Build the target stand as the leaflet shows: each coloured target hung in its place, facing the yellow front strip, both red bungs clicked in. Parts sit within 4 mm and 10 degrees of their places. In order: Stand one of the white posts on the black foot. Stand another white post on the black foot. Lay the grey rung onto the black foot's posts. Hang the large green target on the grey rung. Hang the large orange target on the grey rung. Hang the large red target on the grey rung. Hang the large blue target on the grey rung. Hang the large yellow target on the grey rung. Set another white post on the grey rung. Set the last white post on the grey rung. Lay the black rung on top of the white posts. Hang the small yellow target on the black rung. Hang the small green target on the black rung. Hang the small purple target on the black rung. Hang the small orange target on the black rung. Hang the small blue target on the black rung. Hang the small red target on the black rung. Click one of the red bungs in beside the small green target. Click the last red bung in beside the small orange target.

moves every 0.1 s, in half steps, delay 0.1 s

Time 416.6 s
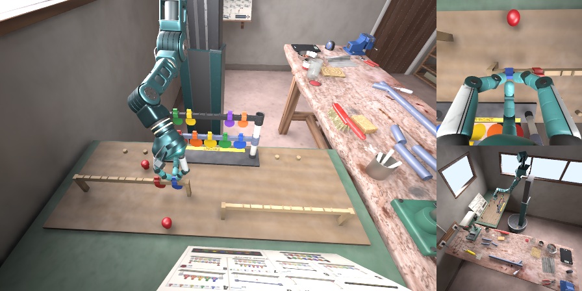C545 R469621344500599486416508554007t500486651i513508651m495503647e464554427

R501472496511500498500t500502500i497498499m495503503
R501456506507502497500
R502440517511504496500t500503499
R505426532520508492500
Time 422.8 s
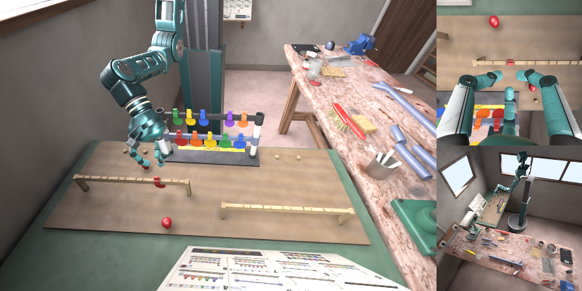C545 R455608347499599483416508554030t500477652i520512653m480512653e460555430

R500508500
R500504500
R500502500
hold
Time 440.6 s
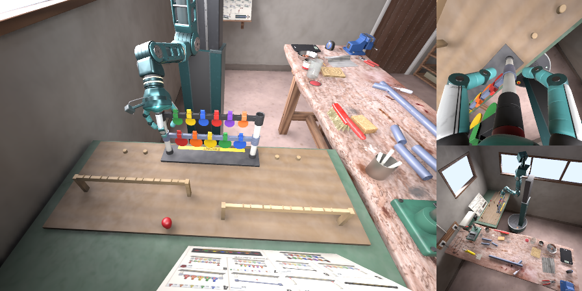C545 R454610388500600499479501598054t500465652i531518652m470518653e471563468

hold
R502478502t500504501i496498500m504498500
R502448500
R500414498t500501500i499499500m502499500
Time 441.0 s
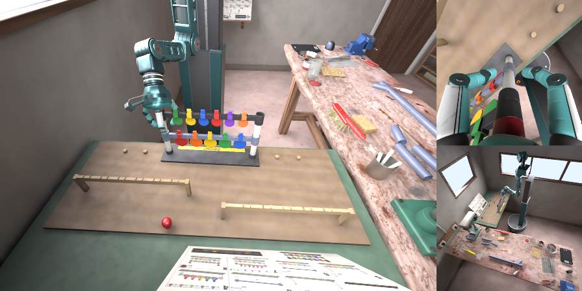C545 R454607389500600500479500598051t500467653i529517652m471517653e471563467

R501392496t500505498i493496498m507496498
R501384486502498500500t500501500i499499500m501500500
R503388468502492502500
R509406436503486507500
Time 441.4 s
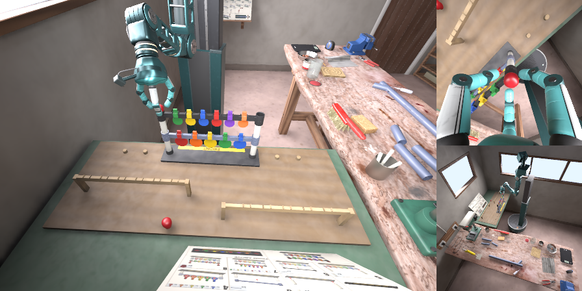C545 R454584387499600500478500598042t500470652i525515652m475514652e468563459

R515428407504482509500
R520456386505482507500
R522482378503484507500
R522506376501486506500
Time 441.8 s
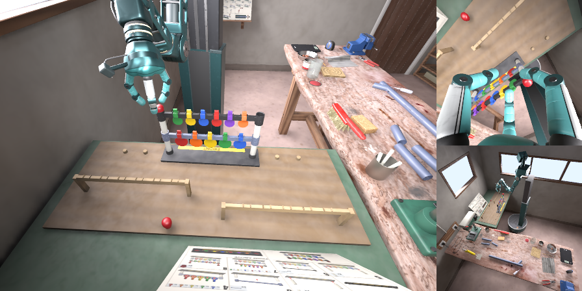C545 R457571366494600502466496594045t500469653i526515652m474515653e464557434

R522524378497488505500
R520540379495490503500
R519550383493492503500
R520560388491494504500
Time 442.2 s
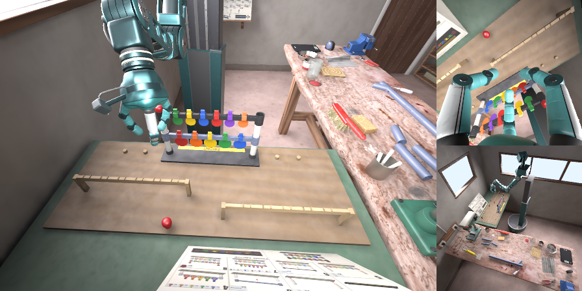C545 R462577339490599501458495591045t500469653i526515652m474515653e465548416

R520564396491494504500
R516558411489496502500
R512546429490498500500
R507528461
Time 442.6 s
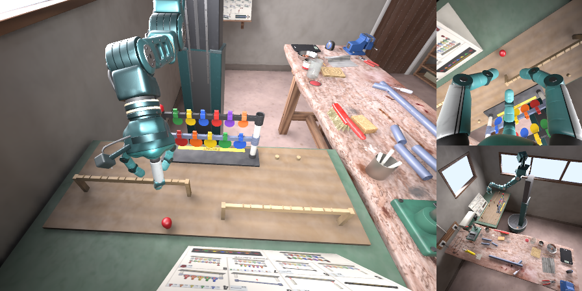C545 R466589318488599497455498589045t500469653i526515652m474515653e467537403

hold
hold
hold
hold
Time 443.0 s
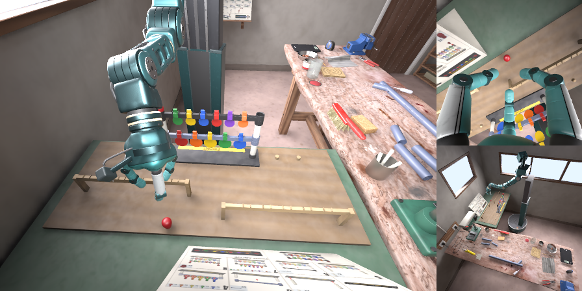C545 R467591315488599494455500589045t500469653i526515652m474515653e468533400

hold
R498504500
hold
hold
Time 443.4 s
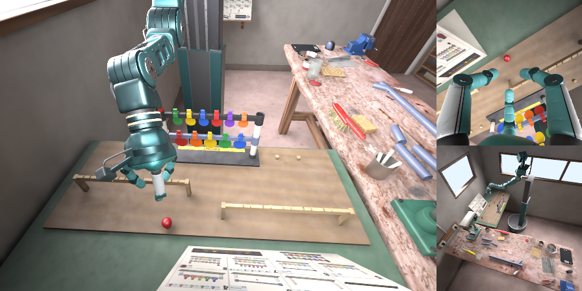C545 R466592315488599494455500589045t500469653i526515652m474515653e468533400

hold
R500502500
R500512500e500514502
R500526500e500530502
R500540500e500542502
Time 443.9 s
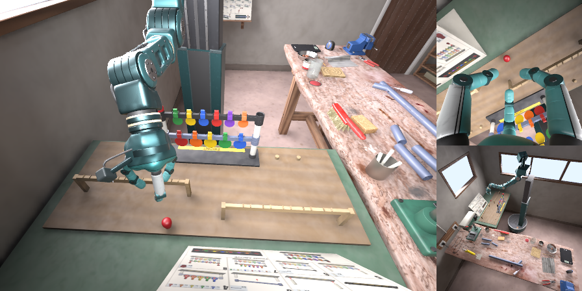C545 R466593315488599494455500589045t500469653i526515652m474515653e468534400

R500548498e500544500
R500558498e500546500
R500554500e500546502
R500544500e500546502
